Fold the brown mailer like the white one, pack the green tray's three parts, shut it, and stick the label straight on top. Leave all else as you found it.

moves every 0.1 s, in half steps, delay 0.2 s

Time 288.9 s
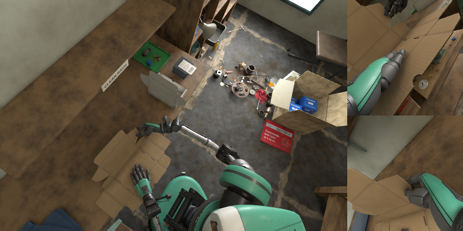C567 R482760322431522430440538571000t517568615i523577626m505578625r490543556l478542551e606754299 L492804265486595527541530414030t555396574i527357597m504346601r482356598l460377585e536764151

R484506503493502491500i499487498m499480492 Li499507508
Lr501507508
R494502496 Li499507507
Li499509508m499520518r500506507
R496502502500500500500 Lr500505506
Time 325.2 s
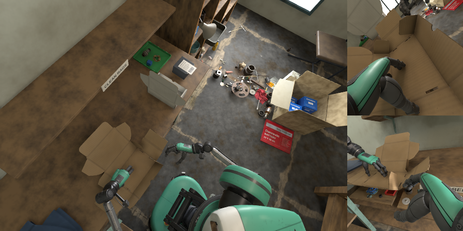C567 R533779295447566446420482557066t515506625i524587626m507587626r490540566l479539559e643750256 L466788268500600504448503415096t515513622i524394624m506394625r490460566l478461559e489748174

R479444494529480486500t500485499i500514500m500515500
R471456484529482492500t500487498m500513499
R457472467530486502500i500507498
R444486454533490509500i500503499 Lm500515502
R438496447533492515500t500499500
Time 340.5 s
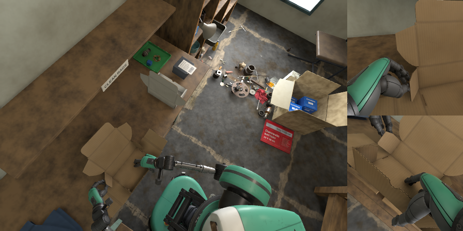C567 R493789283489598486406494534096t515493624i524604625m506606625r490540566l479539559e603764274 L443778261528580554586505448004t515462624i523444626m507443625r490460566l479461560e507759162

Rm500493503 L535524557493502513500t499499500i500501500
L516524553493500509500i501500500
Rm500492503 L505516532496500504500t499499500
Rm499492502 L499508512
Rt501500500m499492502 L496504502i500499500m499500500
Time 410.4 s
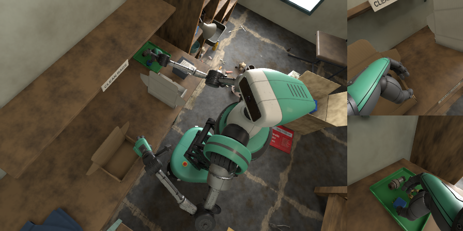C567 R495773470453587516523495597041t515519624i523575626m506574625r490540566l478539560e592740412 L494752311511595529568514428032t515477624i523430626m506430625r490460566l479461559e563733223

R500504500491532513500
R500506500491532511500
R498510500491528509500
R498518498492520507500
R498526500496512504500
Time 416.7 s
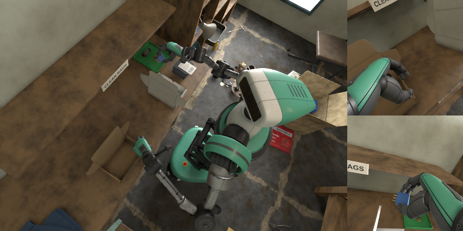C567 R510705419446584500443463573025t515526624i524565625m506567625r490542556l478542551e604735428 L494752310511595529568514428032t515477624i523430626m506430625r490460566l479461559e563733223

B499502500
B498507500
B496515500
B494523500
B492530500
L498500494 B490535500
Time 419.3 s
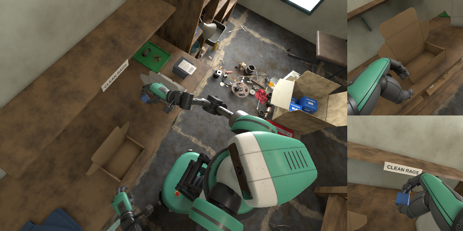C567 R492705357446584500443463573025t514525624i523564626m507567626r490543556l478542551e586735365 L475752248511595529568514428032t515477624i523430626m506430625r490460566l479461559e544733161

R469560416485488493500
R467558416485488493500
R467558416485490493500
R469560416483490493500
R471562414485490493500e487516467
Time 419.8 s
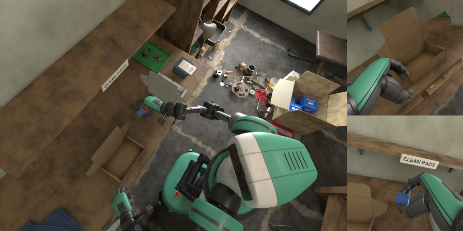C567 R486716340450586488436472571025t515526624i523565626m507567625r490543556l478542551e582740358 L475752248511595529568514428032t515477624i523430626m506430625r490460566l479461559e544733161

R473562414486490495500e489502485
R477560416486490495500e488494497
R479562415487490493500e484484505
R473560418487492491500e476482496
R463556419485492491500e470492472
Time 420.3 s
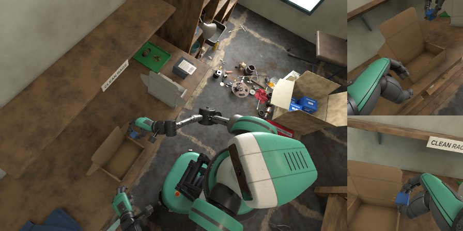C567 R478735314458586471428487568025t515526624i523565626m507567625r490543556l478542551e577741351 L475752248511595529568514428032t515477624i523430626m506430625r490460566l479461559e544733161

R450552422483490491500e464500453
R438548425485488491500e460496445
R432548431485488491500e456486445
R435554437485488491500e455470461
R448568450489492493500e463464485
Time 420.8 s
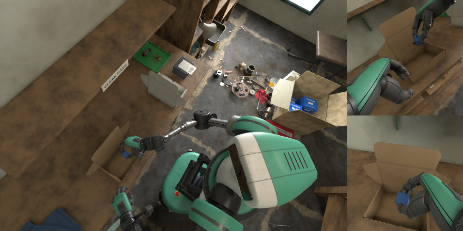C567 R467748295467585459422500563025t515526624i523565626m507567625r490543556l478542551e569740343 L475752248511595529568514428032t515477624i523430626m506430625r490460566l479461559e544733161

R463578469494496494500e472466498
R479578486496498498500e484474505
R488570497e491480509
R492566501e490482505
R494564500e490484499
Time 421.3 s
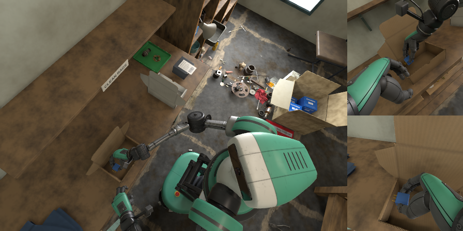C567 R455767283475583450418510557025t515526624i523565626m507567625r490543556l478542551e560732338 L475752248511595529568514428032t515477624i523430626m506430625r490460566l479461559e544733161

R494550500500500500500e490484497
R496538502e492488499
R498526502e496496496
R500520500e500502494
R502510500
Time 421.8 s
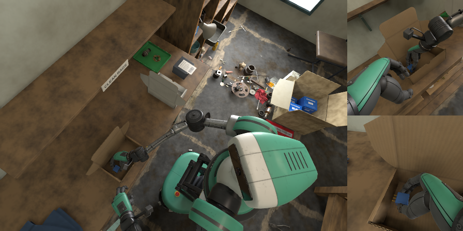C567 R454783283475583449418510557025t515526624i523565626m507567625r490543556l478542551e558728337 L475752248511595529568514428032t515477624i523430626m506430625r490460566l479461559e544733161

R502504500
hold
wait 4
R502498502 L500500502
hold
hold
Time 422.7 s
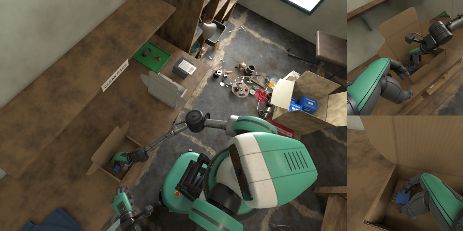C567 R454785283475583449418510557025t515526624i523565626m507567625r490543556l478542551e558729337 L475752248511595529568514428032t515477624i523430626m506430625r490460566l479461559e544733161

hold
Rt501508499i500495499m500496499 L502498500
R500498500t500499500i500499500m500499500
Ri500501500m500501500
Rt500499500i499502500m500502500
Rt500499500i500503500m500503500
Rt500498500i500503500m500503500
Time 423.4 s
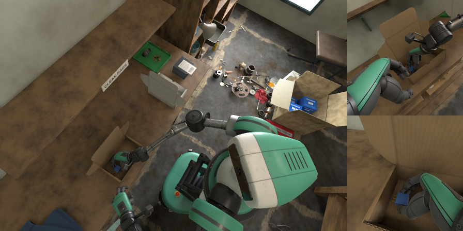C567 R454785283475583449418510557029t515523624i523566626m507568626r490543556l478542551e558729337 L475752248511595529568514428032t515477624i523430626m506430625r490460566l479461559e544733161

Rt500493500i500510500m500508500r500499504l500499503
Rt500488500i500514500m500512500
Rt500484500i500517500m500516500r500498507l501498506
Rt500486500i500514500m500514500r500499504
Rt500492500r500500504l500500503
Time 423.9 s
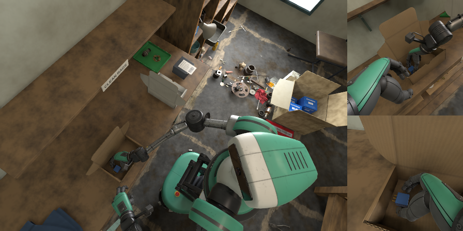C567 R454785283475583449418510557050t515514625i523579626m507579626r490542559l478541554e558729337 L475752248511595529568514428032t515477624i523430626m506430625r490460566l479461559e544733161

Ri500504499r500500502l500500502
Rr500500502
Rr500500502
Rr500500502l501500501
hold
R500498500
hold
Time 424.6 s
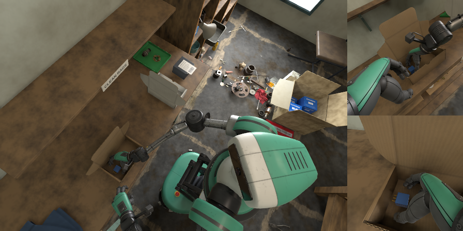C567 R454785283475583449418510557073t515503625i523591625m507591626r490541566l479539559e558729337 L475752248511595529568514428032t515477624i523430626m506430625r490460566l479461559e544733161

R502486500
R504464500
R504446502
R504442504
R511434507502500500500e498474528
R523418512508498501500e501466540
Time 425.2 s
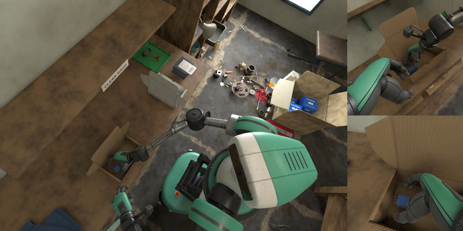C567 R454776283475583450418510557073t515503625i523591625m507591626r490541566l479539559e558726341 L475752248511595529568514428032t515477624i523430626m506430625r490460566l479461559e544733161

R544414521514496503500e510464555
R567426531520496504500
R576438542527494506500
R574440552529494508500
R561440559529494506500e535458561
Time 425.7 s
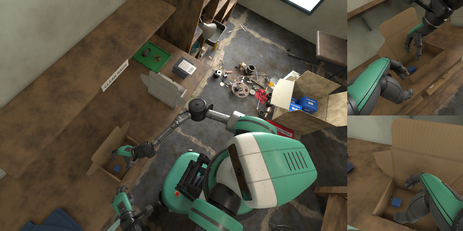C567 R465757289473587459417501556073t515503625i523591625m507591626r490541566l479539559e562718355 L475752248511595529568514428032t515477624i523430626m506430625r490460566l479461559e544733161

R544434569529494506500
R526430574529494506500
R512428577527494506500
R508426578525494506500
R510426577523496506500e535452537
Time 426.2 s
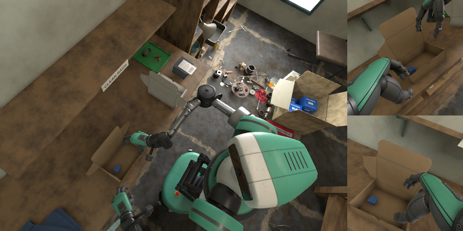C567 R477741305469593479415483550073t515503625i523591625m507591626r490541566l479539559e569709367 L475752248511595529568514428032t515477624i523430626m506430625r490460566l479461559e544733161

R516428575525498508500e539454535
R520428575525498510500e545460535
R522428575525498510500e549464532
R524428576525500510500e551468530
R522428575525500512500e552470526
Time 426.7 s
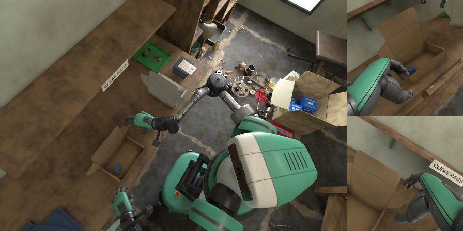C567 R480722326463593499416466542073t515503625i523591625m507591626r490541566l479539559e579697377 L475752248511595529568514428032t515477624i523430626m506430625r490460566l479461559e544733161

R520432573525500512500e554474524
R515444557519500509500
R508474527
hold
L498500500
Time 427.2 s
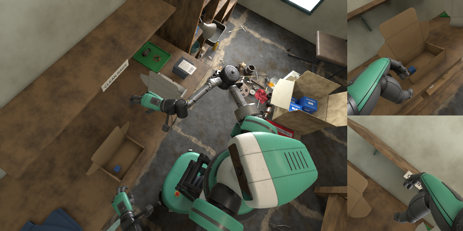C567 R486704345454587518419451532073t515503625i523591625m507591626r490541566l479539559e593690383 L475752248511595529568514428032t515477624i523430626m506430625r490460566l479461559e544732161

hold
hold
B500499500
B502493500
B505483500
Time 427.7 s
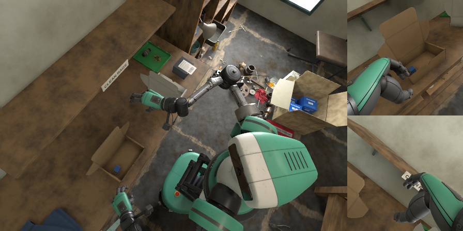C567 R486703346454587519419450532073t515503625i523591625m507591626r490541566l479539559e593690383 L475752248511595529568514428032t515477624i523430626m506430625r490460566l479461559e544733161

B508471501
B511459501
B513450501
B515443501
B516439501
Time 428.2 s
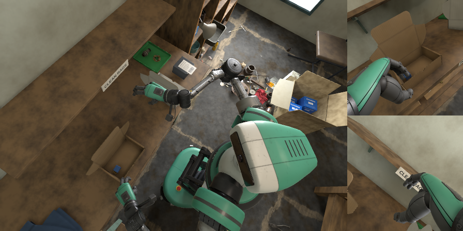C567 R491703362454587519419450532073t515503625i523591625m507591626r490541566l479539559e598690400 L480752264511595529568515428032t515477624i523430626m506430625r490460566l479461559e550733177

R500498500 B517437501
B517438501
B516441501
B514446501
B512454501
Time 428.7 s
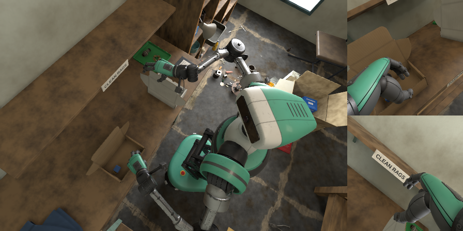C567 R500703395454587518419450532073t515503625i523591625m507591626r490541566l479539559e607690432 L490752297511595529568514428032t515477624i523430626m506430625r490460566l479461559e560733209

B510464500
B507476500
B503488500
hold
hold
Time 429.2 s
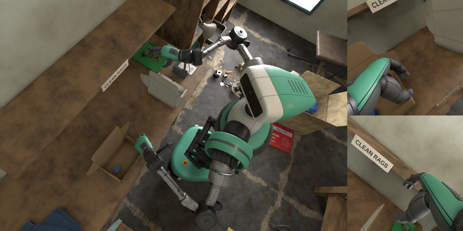C567 R505703412454587518419450532073t515503625i523591625m507591626r490541566l479539559e612690448 L495752314510595529568514428032t515477624i523430626m506430625r490460566l479461559e565732225

hold
hold
hold
R510534529498504496500
R518566553497506490500
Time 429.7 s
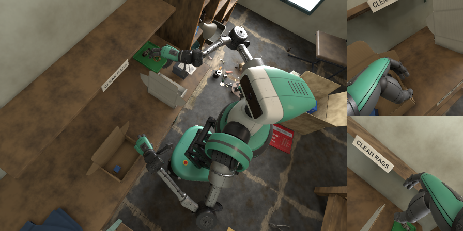C567 R505703411454587518419450532073t515503625i523591625m507591626r490541566l479539559e612690449 L495752313511595529568514428032t515477624i523430626m506430625r490460566l479461559e565733226

R523580564495508488500
R523578568495508490500
R521580569495508490500e547518510
R517580569495508488500
R512574573495508488500
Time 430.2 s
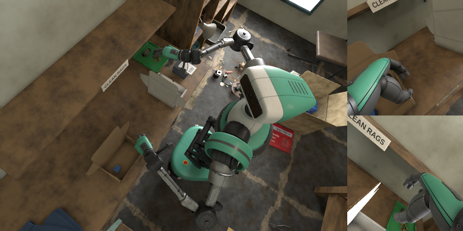C567 R511723428463591518417459539073t515503625i523591625m507591626r490541566l479539559e623697452 L495752313511595529568514428032t515477624i523430626m506430625r490460566l479461559e565733226

R504572576495506488500
R496568583495506486500
R491564585495506486500
R489562587495506488500
R489560587493506491500e488506497
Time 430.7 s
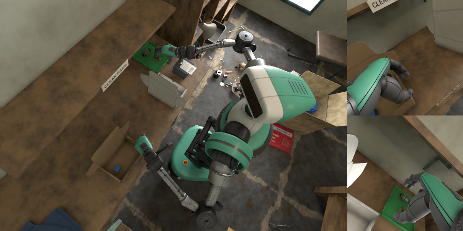C567 R512741446474595515416470545073t515503625i523591625m507591626r490541566l479539559e628700452 L495752313511595529568514428032t515477624i523430626m506430625r490460566l479461559e565732226

R491556589493506491500e484504497
R491556591495504492500e480508496
R491560589495504492500
R493562585493504492500
R495568567
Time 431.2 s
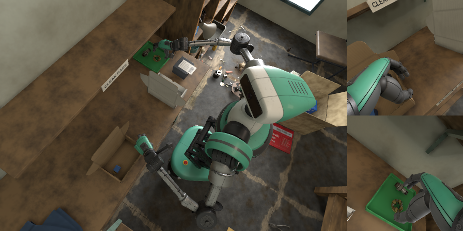C567 R510757470484598510416481550073t515503625i523591625m507591626r490541566l479539559e624702452 L495752313511595529568514428032t515477624i523430626m506430625r490460566l479461559e565733226

R496564548498502498500
R498542524500502498500
hold
R500500500
hold
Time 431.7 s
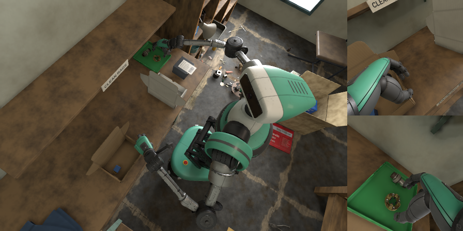C567 R510772483488599507416486553073t515503625i523591625m507591626r490541566l479539559e617708449 L495752313511595529568514428032t515477624i523430626m506430625r490460566l479461559e565733226

hold
hold
R498500498
R498500496 L500500498
hold
hold
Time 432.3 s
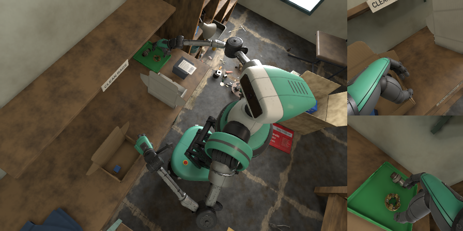C567 R509772483488599508416486553073t515503625i523591625m507591626r490541566l479539559e616708449 L495752313511595529568514428032t515477624i523430626m506430625r490460566l479461559e565732226

hold
R489520507493508492500i500498500
R477540514489516483500t500508500i500495500m499496499r500500499l500500499
R477548510489514483500t500501500i500497501m500498500r500499500l500499500
R485546507493510491500t500505500i500496500m500497499
R494542504498506496500t500499500i501500500m500499500l500500501
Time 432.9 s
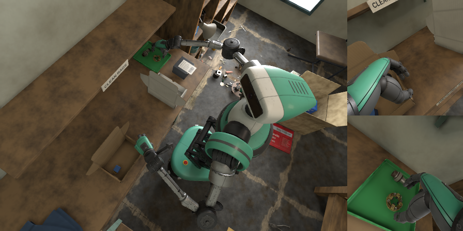C567 R507776484494600503419493558069t515505625i523589625m507590626r490541566l479539559e609709446 L495752313510595529568514428032t515477624i523430626m506430625r490460566l479461559e565733226

R500538502i500501500 L502498500
R502530500
R500520500
R498510500
R500504500
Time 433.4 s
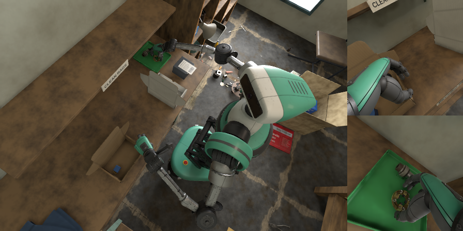C567 R506787485499600500421499562066t515507625i524588626m506587625r490540566l479539560e601714440 L495752313511595529568514428032t515477624i523430626m506430625r490460566l479461559e565733226

hold
hold
R500500500t501502500i500498500m500497500
R500498500t501504500i500496500m500495500
Ri500496500m500495500
Rt500504500i500496500m500495500
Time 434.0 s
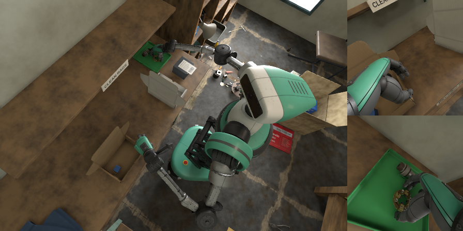C567 R506787484499600500421499562064t515507625i523587626m506586625r490540566l479539560e601715440 L495752313511595529568514428032t515477624i523430626m506430625r490460566l479461559e565733226

Rt500504500i500496500m500495500
Rt500504500i500495500m500495500
Rt500499500i500495500m500501500
R500498500i500495500m500501500
Ri500495500
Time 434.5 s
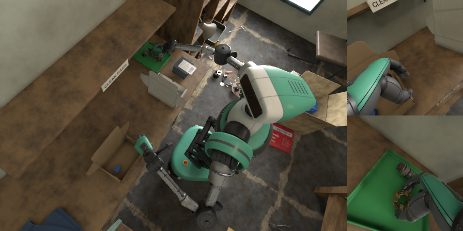C567 R506787485499600501421499562054t515511625i523580626m506580626r490540566l479539560e601714440 L495752313511595529568514428032t515477624i523430626m506430625r490460566l479461559e565733226

Ri500495500
Ri500494500
Ri500494500
Ri500494500
Rt500507500i500497499m500497499r500500499l500500499
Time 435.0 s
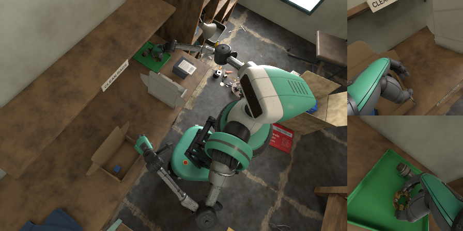C567 R505787485499600501421499562052t515509625i523571626m506581626r490540566l479539560e601714440 L495752313511595529568514428032t515477624i523430626m506430625r490460566l479461559e565733226

Rt501514499i499495498m500493499r500500497l500500497
Rt501520498i499492497m500491498l501500497
Rt501518498i499490498r500500497
Rt501519497i499488497m500492498r500500497l501501497
Rt501518498r500500497
R500496500r500500497l500500498
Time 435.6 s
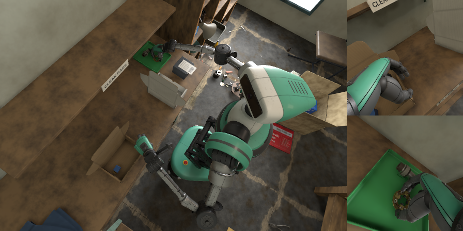C567 R505787485499600501421499562049t515511624i524571626m506579625r490540563l479539557e601714440 L495752313511595529568514428032t515477624i523430626m506430625r490460566l479461559e565733226

R500490500r500500497l500500498
R500482500e503484508
R502474500r500501498l500501498
R504464500
R504456498
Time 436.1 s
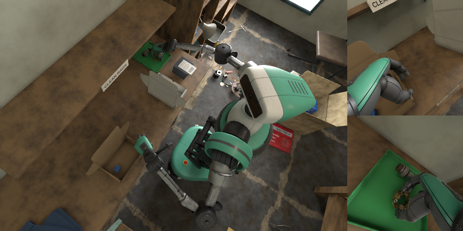C567 R505785485499600501421499562049t515511624i524571626m507579625r491540558l479540553e602712441 L495752313511595529568514428032t515477624i523430626m506430625r490460566l479461559e565733226

R504462498r499501499l500501499
R502480498
hold
Rr500501499
hold
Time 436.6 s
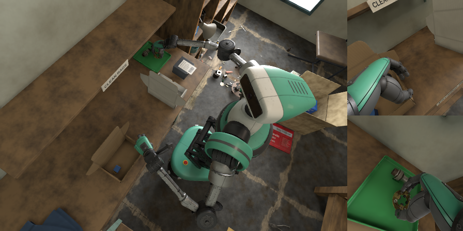C567 R506777484499600501421499562049t515511624i524571626m507579625r490541557l478541552e605709444 L495752313511595529568514428032t515477624i523430626m506430625r490460566l479461559e565733226

R503480486502498502500
R509444461504494506500
R515422439507492511500
R522426420509490515500
R523434410511490517500
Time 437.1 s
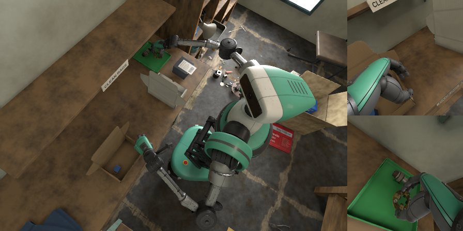C567 R507772481497600502420496560049t515511624i524571625m507579625r490542556l478542551e609707446 L495752313511595529568514428032t515477624i523430626m506430625r490460566l479461559e565733226

R521438406509488517500
R519438406509488515500e541484511
R517434408509488515500e531482508
R513428413507488513500e523482506
R510424419505488512500e516484505
